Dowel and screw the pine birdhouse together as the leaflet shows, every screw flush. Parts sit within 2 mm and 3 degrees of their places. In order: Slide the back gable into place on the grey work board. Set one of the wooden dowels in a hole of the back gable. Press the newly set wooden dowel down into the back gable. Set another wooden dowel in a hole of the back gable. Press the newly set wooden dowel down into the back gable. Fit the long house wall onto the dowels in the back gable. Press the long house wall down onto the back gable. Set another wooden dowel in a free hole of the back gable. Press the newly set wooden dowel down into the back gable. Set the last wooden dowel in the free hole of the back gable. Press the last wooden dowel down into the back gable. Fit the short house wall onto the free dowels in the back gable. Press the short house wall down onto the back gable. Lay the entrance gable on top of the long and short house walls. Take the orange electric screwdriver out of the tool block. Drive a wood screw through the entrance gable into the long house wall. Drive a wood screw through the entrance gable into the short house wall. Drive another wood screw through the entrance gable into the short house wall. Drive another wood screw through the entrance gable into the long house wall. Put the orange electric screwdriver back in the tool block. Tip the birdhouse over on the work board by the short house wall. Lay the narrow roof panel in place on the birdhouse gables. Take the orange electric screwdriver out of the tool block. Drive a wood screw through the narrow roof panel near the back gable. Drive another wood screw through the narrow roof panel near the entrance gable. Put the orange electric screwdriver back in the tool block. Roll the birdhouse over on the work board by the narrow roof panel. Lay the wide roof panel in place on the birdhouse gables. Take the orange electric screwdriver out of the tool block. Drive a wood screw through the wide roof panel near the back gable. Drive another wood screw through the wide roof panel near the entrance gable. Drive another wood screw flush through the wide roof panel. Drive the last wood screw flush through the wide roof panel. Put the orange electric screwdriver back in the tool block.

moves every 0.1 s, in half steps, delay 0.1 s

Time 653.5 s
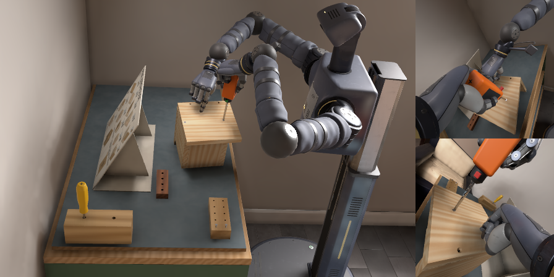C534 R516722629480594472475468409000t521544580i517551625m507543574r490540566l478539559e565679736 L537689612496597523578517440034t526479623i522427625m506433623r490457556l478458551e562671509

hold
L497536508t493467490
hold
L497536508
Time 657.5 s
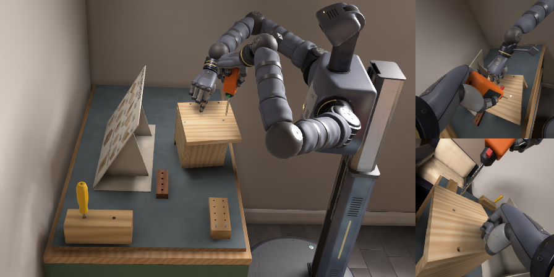C534 R515722629481594472475468409000t521544580i517551625m507543574r490540566l478539559e565679736 L536682601498598519577514438034t528479624i522427626m505433625r490457556l478458551e567672504

L488532407494500498500
L489534403494500498500
L490536401493500500500
L490536401493500500500
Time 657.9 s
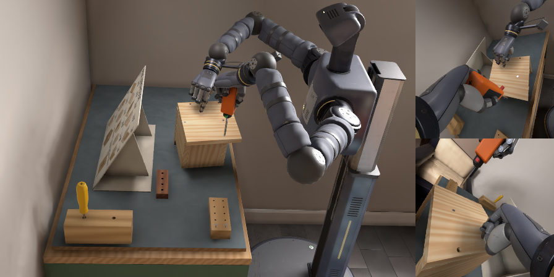C534 R515722629481594472475468409000t521544580i517551625m507543574r490540566l478539559e565679736 L534689582499599515577511438034t528479624i521427626m505433625r490457556l478458551e579679494

L489534403492500497500t500466488m500513494
L487534402491500499500
L489536403493500500500
L489536403494500498500
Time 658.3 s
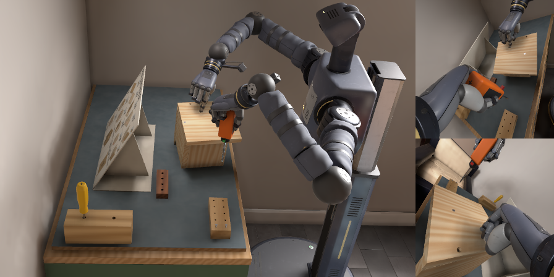C534 R515722629481594472475468409000t521544580i517551625m507543574r490540566l478539559e565679736 L533697560499599510577507437033t529479624i521427626m505433624r490457556l478458551e595687487

L489534403492502497500
L489534403491500499500
L489536403493500500500
L489536406493500500500
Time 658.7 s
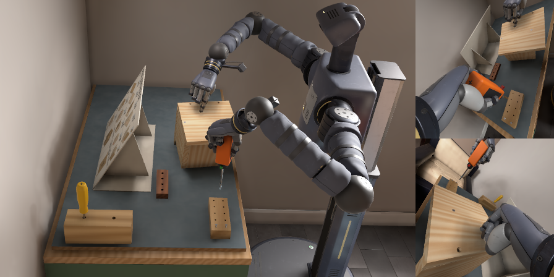C534 R515722629481594472475468409000t521544580i517551625m507543574r490540566l478539559e565679736 L531705538500600505577503437033t530478624i521427626m505433624r490457556l478458551e609691484

L490538421493500500500
L492542443
L494542471
L496538492498500499500e513506499
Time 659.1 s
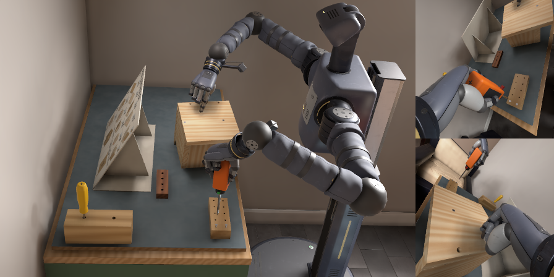C534 R515722629481594472475468409000t521544580i517550625m507543574r490540566l478539559e565679736 L529714522500600502577501436033t530478624i521427626m505433624r490457556l478458551e617692483

L498522503e504506498
L498506503e501504498
Le501500498
Ri499503500
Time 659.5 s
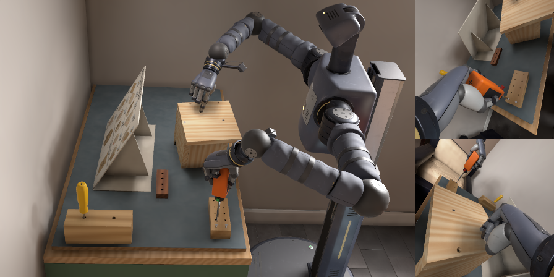C534 R515722629481594472475468409000t521544580i517550625m507543574r490540566l478539559e565679736 L529718521500600501577501436033t530478624i521427626m505433624r490457556l478458551e619693483

Lt497467489
hold
hold
L497498500
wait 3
L496502502
L494508501
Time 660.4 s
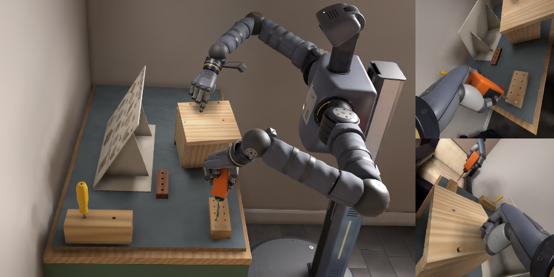C534 R515722629481594472475468409000t521544580i517551625m507543574r490540566l478539559e565679736 L529718521500600501577501436033t529479624i521427626m505433624r490457556l478458551e619692483

L496514499
L497514500
L497512500
L497510500
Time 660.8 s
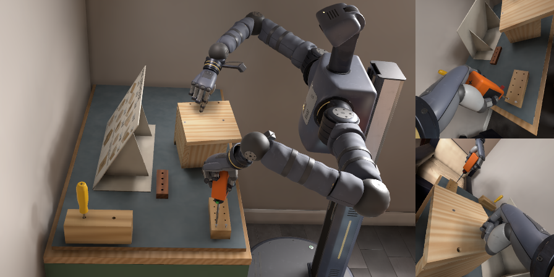C534 R515722629481594472475468409000t521544580i517551625m507543574r490540566l478539559e565679736 L529721521500600501577501436033t529479624i521427626m505433624r490457556l478458551e619692483

L497510500
L497510500
hold
hold
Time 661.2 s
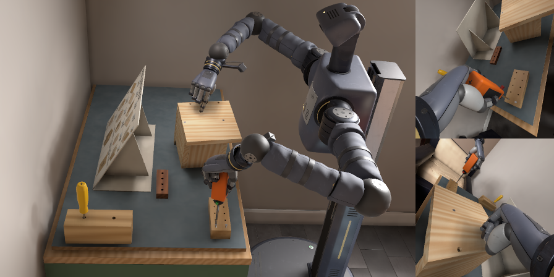C534 R516722629480594472475468409000t521544580i517551625m507543574r490540566l478539559e565679736 L529722521500600501577501436033t529479624i521427626m505433624r490457556l478458551e620692483

hold
Ri500501500
L497510500
hold
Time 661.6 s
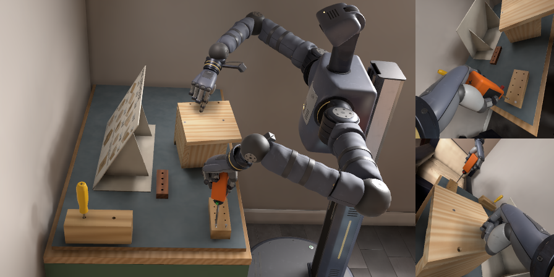C534 R516722629480594472475468409000t521544580i517551625m507543574r490540566l478539559e565679736 L529722521500600501577501436033t529479624i521427626m505433624r490457556l478458551e620692483

L497508500
hold
hold
Ri500501500
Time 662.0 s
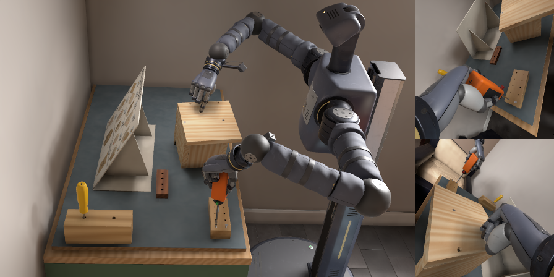C534 R516722629480594472475468409000t521544580i517551625m507543574r490540566l478539559e565679736 L529722521500600501577501436033t529479624i521427626m505433624r490457556l478458551e620692483

hold
Lt496467488
hold
hold
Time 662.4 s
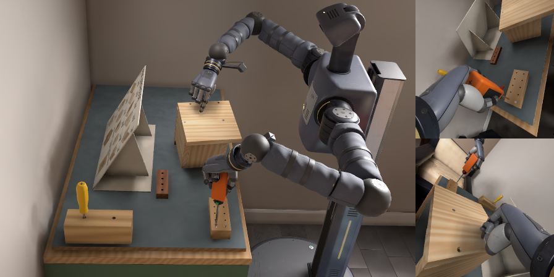C534 R516722629480594472475468409000t521544580i517551625m507543574r490540566l478539559e565679736 L529722521500600501577501436033t529478624i521427626m505433624r490457556l478458551e620692483

L497492500
Ri500500499 L497474500
L497456500
Ri500501500 L497448500
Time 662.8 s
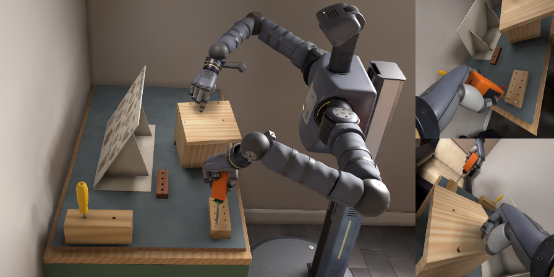C534 R515722629481594472475468409000t521544580i517550625m507543574r490540566l478539559e565679736 L529719521500600501577501436033t529478624i521427626m505433624r490457556l478458551e619692483

L499452502
Ri500502500 L498462503
L496478502
hold
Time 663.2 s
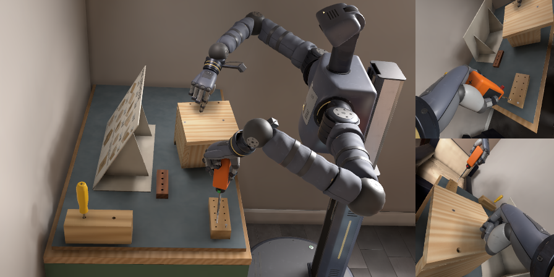C534 R515722629481594472475468409000t521544580i517550625m507543574r490540566l478539559e565679736 L529710521500600501577501436033t529478624i521427626m505433624r490457556l478458551e616692483

hold
L497500500
R498518503 L497496500
R499504504i499502500 L497474508
R500486507 L495448514
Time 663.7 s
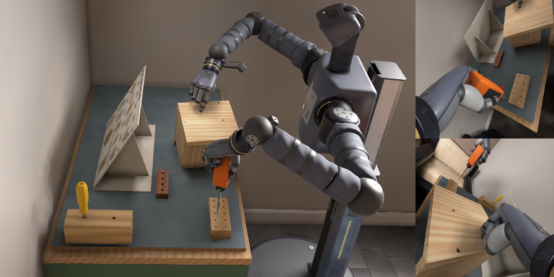C534 R515722629481594472475468409000t521544580i517550625m507543574r490540566l478539559e565679736 L529709521500600501577501436033t529478624i521427626m505433624r490457556l478458551e615692483

R506464522501502498500 L495422521
R514450542501508498500 L496402526502500501500
R506468571506524492500i500502501e549472535 L495392534
R488496595508542486500i500501500e555476537 L495390541502500501500
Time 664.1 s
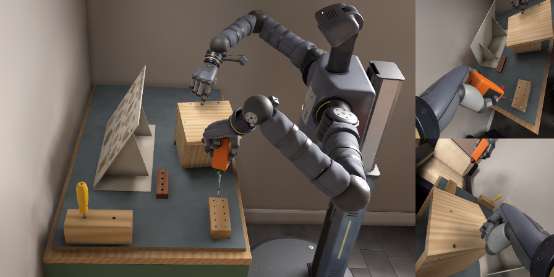C534 R516715634481595474472470409000t521544580i517548625m507543574r490540566l478539559e569677739 L528693525500600502577501436033t529478624i521427626m505433624r490457556l478458551e606690484

R478514605510550483500i500499500e555488537 L488402558503500500500
R473522606510550483500e546492528 L484418577504500501500e429456530
R473522606510552483500 L479440594504500501500
R474518607512552484500 L479462604506500502500
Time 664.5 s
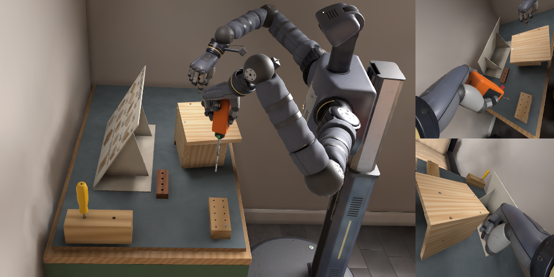C534 R513717656486598486439481423000t521544580i517548625m507543574r490540566l478539559e581674746 L525672538499600504577503436033t529478624i521427626m505433624r490457556l478458551e588682489

R476518601512548484500 L479482611506500502500
R476518591511544485500 L478494612506500502500
R479514574509536487500e510494503 L475500613506500502500e449478537
R486510554507526490500e504490501 L475500613508500503500e453478540
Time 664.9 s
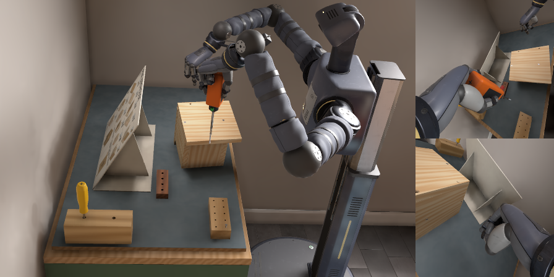C534 R508721679496600497413495450000t521544580i517548624m507543574r490540566l478539559e587674750 L521666562498600508577506436033t529478624i521427626m505433624r490457556l478458551e575675498

R494504528504514495500 L478498612508500503500
L478498612508498503500
R500500500 L476498611508498503500
L476498611506500502500
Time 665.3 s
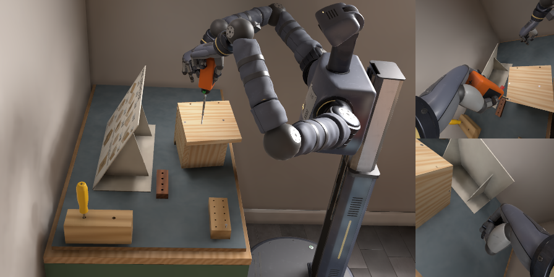C534 R506722687500600500408500462000t521544580i517548624m507543574r490540566l478539559e588673750 L514667590496599513577511437033t529478624i521427626m505433624r490457556l478458551e560669512

L478498612506500502500e455476569
L478498612508500503500e460478570
L479500604506500505500e464484567
L483508589505500504500e469492559
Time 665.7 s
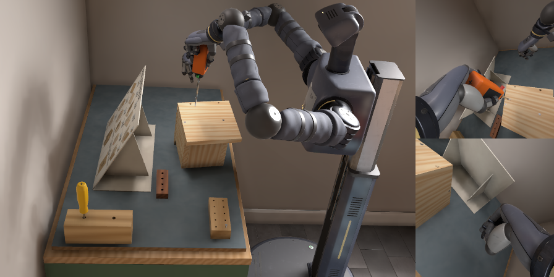C534 R506723687500600500408500461000t521544580i517548624m507543574r490540566l478539559e588673750 L510667613495598517577515438033t529478624i521427626m505433624r490457556l478458551e552666524

L487524555e481506533
L494536523e491516506
L498524503
hold
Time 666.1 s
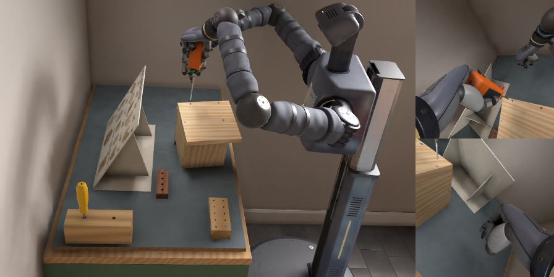C534 R506723687500600500408500461000t521544580i517548624m507543574r490540566l478539559e588673750 L506672627494598519577517438033t529478624i521427626m505433624r490457556l478458551e547666533

hold
hold
hold
L501498498
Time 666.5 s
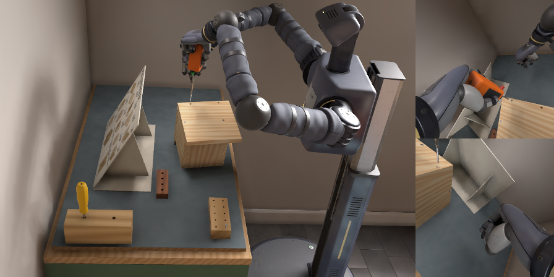C534 R506722687500600500408500461000t521544580i517548624m507543574r490540566l478539559e588673750 L507673626494598519577517438033t529478624i521427626m505433624r490457556l478458551e547666532

L504498495
L505496496
hold
R502500501
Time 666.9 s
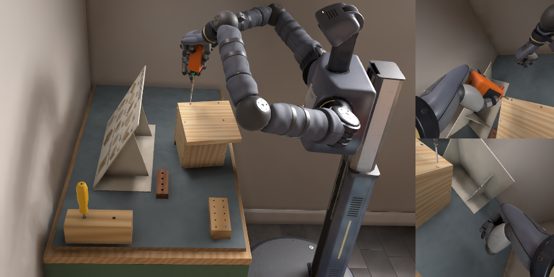C534 R506723686500600500408500461000t521544580i517548624m507543574r490540566l478539559e588673750 L507673626494598519577517438033t529478624i521427626m505433624r490457556l478458551e547667532

hold
L501498498
hold
L503498500
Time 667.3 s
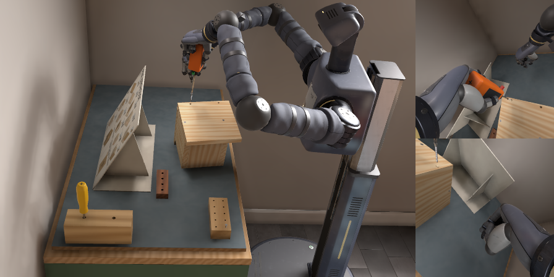C534 R506723687500600500408500461000t521544580i517548624m507543574r490540566l478539559e588673750 L507673626494598519577517438033t529478624i521427626m505433624r490457556l478458551e547666532

L503500502
L502504504
L500508503
L499512502
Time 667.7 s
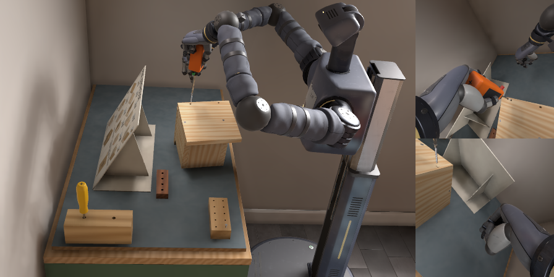C534 R506723687500600500408500461000t521544580i517548624m507543574r490540566l478539559e588673750 L507673626494598519577517438033t529478624i521427626m505433624r490457556l478458551e547667532

L499514502
L500514503
L500514503
L500516503
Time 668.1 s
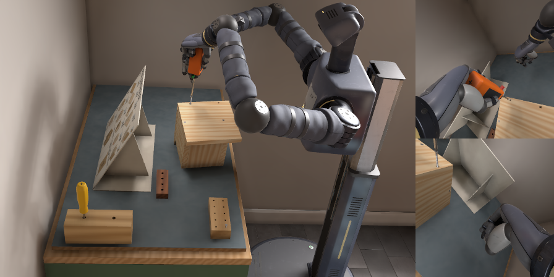C534 R506723687500600500408500461000t521544580i517548624m507543574r490540566l478539559e588673750 L507677627494598519577517438033t529478624i521427626m505433624r490457556l478458551e547668532

L500514503
hold
L501498498
hold
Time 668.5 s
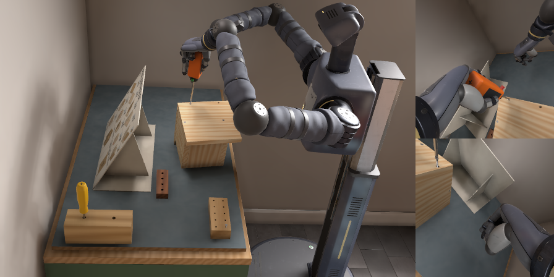C534 R506723687500600500408500461000t521544580i517548624m507543574r490540566l478539559e588673750 L507680628494598519577517438033t529478624i521427626m505433624r490457556l478458551e546670531

hold
L502500501
L502504501t495467489
L500510503
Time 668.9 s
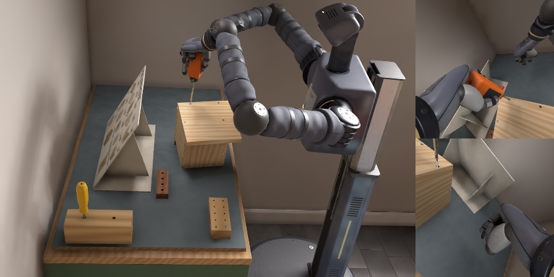C534 R506723687500600500408500461000t521544580i517548624m507543574r490540566l478539559e588673750 L507680628494598519577517438033t529478624i521427626m505433624r490457556l478458551e546670531

L499516502
L498520503
L496524505
L495530506
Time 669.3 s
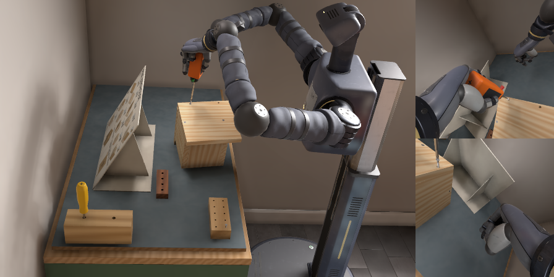C534 R506722686500600500408500461000t521544580i517548624m507543574r490540566l478539559e588673750 L507680628493598520577518438033t528478624i521427626m505433624r490457556l478458551e546671531

L495534506
L495536506t491467489i501520495m501512496
L494538508
L493538510
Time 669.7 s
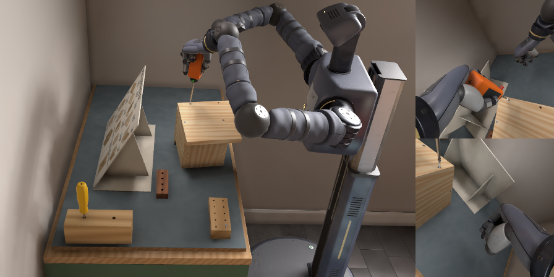C534 R507722686500600500408500461000t521544580i517548624m507543574r490540566l478539559e588673750 L507681627492597521577519439033t528478624i521427625m505433624r490457556l478458551e546671531

L493540510
hold
L493540507
hold
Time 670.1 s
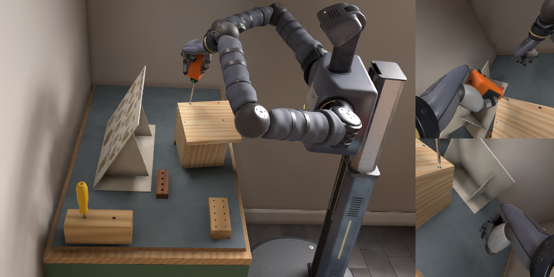C534 R507722686500600500408500461000t521544580i517548624m507543574r490540566l478539559e588673750 L508681628492597521577520439034t526479624i523427626m506432624r490457556l478458551e546672531

L491540509
L491540509
L491540509
hold
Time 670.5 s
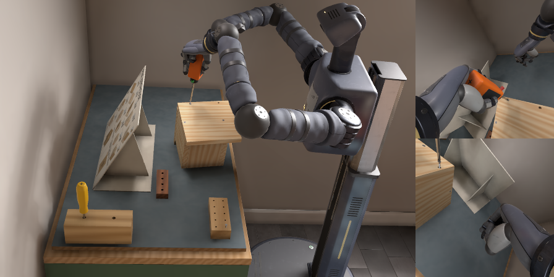C534 R507722686500600500408500461000t521544580i517548624m507543574r490540566l478539559e588673750 L507682628492597521577520439034t526479624i523427626m506432624r490457556l478458551e546672531

L491540509
L491542509
hold
hold
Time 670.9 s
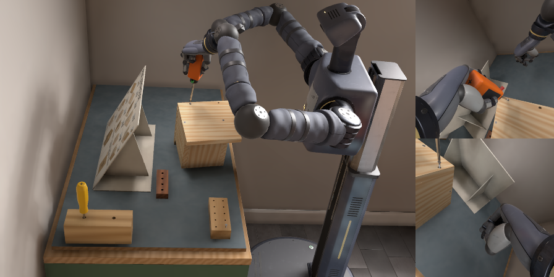C534 R507722686500600500408500461000t521544580i517548624m507543574r490540566l478539559e588673750 L507682628492597521577519439034t526479624i523427626m506432624r490457556l478458551e546672531

hold
L493540507
L493540507
L493542507
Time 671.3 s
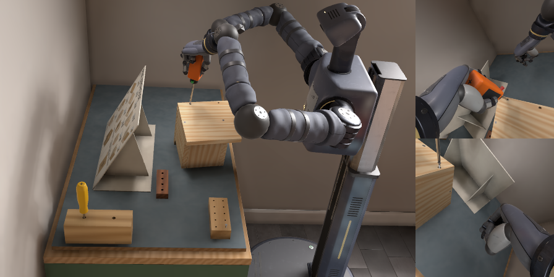C534 R507722686500600500408500461000t521544580i517548624m507543574r490540566l478539559e588673750 L507682628492597521577519439034t526479624i523427626m506432624r490457556l478458551e546672531

hold
hold
L493542510
hold
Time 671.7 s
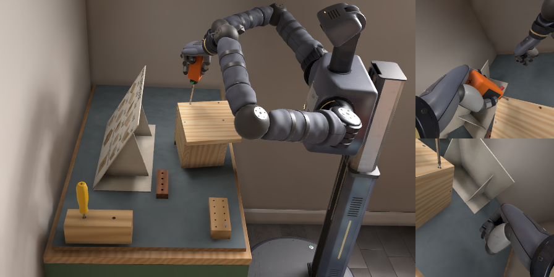C534 R507722686500600500408500461000t521544580i517548624m507543574r490540566l478539559e588673750 L507683628492597521577520439034t527479624i523427626m506432624r490457556l478458551e546673531

L493542510
hold
hold
L493542507
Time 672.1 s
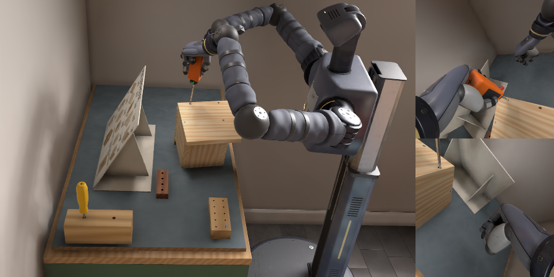C534 R507722686500600500408500461000t521544580i517548624m507543574r490540566l478539559e588673750 L507683628492597521577520440034t527479624i523427626m506432624r490457556l478458551e546673531

hold
L493542510
L493542510
hold
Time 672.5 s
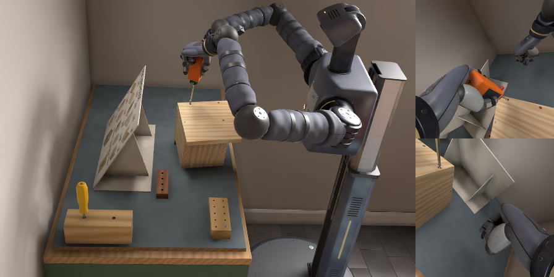C534 R507722686500600500408500461000t521544580i517548624m507543574r490540566l478539559e588673750 L507683628492597521577520440034t527479624i523427626m506433624r490457556l478458551e546673531

hold
L493542510
L494544508
hold
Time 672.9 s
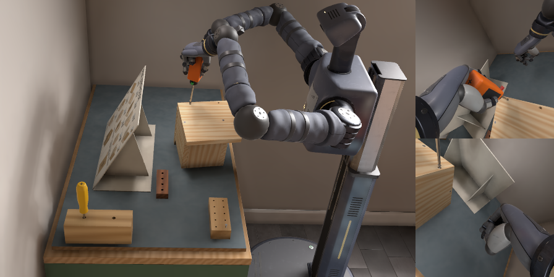C534 R507722686500600500408500461000t521544580i517548624m507543574r490540566l478539559e588673750 L507684628492597521577519440034t527479624i523427626m506433624r490457556l478458551e546673531

hold
L493542510
L493542510
L493542510
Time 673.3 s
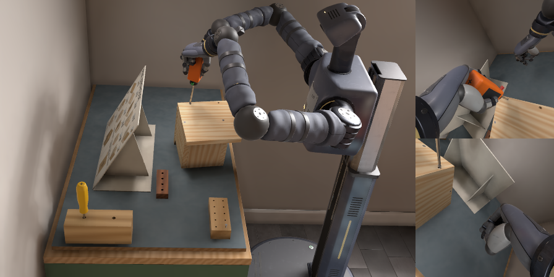C534 R507722686500600500408500461000t521544580i517548624m507543574r490540566l478539559e588673750 L507684628492597521577520440034t527479624i523427626m506433624r490457556l478458551e546673531

hold
L493544510
hold
hold
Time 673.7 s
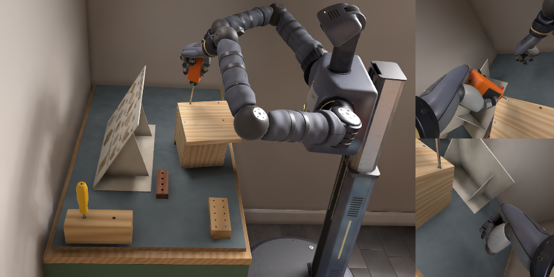C534 R507722686500600500408500461000t521544580i517548624m507543574r490540566l478539559e588673750 L507684628492597521578520440034t528479624i523427625m506433624r490457556l478458551e546673531

hold
L493544510
hold
hold
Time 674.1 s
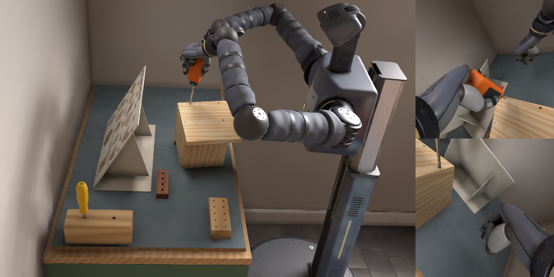C534 R507722686500600500408500461000t521544580i517548624m507543574r490540566l478539559e588673750 L507685628492597521578520440033t530479623i522427625m506434624r490457556l478458551e546673531

L494544508
hold
hold
L493544510
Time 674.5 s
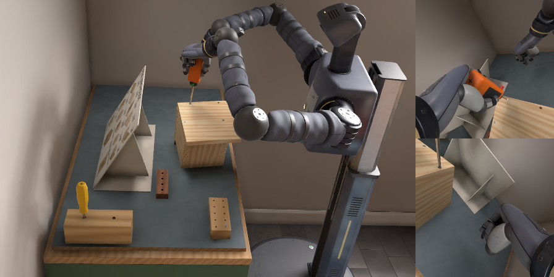C534 R507722686500600500408500461000t521544580i517548624m507543574r490540566l478539559e588673750 L507685628492597521578520440033t530478623i522427625m506433624r490457556l478458551e546674531

hold
hold
hold
L493544510
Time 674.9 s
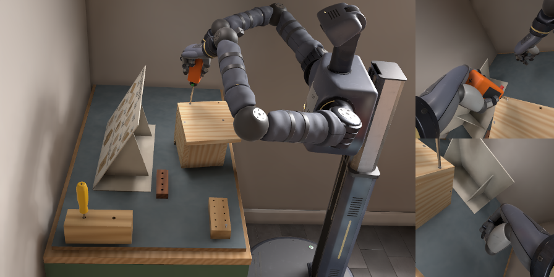C534 R507722686500600500408500461000t521544580i517548624m507543574r490540566l478539559e588673750 L507685628492597521578520440033t530478623i522427625m506434624r490457556l478458551e546674531

hold
hold
hold
L495544511
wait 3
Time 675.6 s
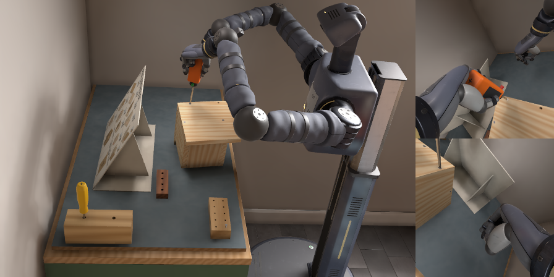C534 R507722686500600500408500461000t521544580i517548624m507543574r490540566l478539559e588673750 L507685628492597521578520441033t530478623i522427625m506434624r490457556l478458551e546674531

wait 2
L496530505
L498518499
L499504494
L504488491
L505470489498504499500
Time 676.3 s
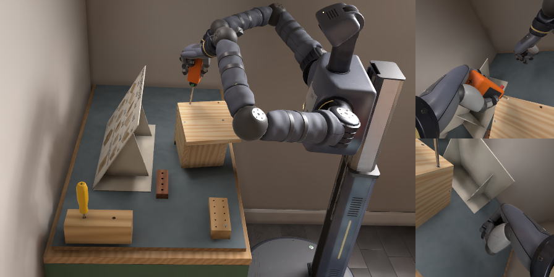C534 R506723687500600500408500461000t521544580i517548624m507543574r490540566l478539559e588673750 L506685628493598520578518440033t529478623i523427626m506433624r490457556l478458551e546673530

L505454494t498466489i498519495m499515494
L504450498t502466488i498518495m499516493
L503458500t504465488
L500476500
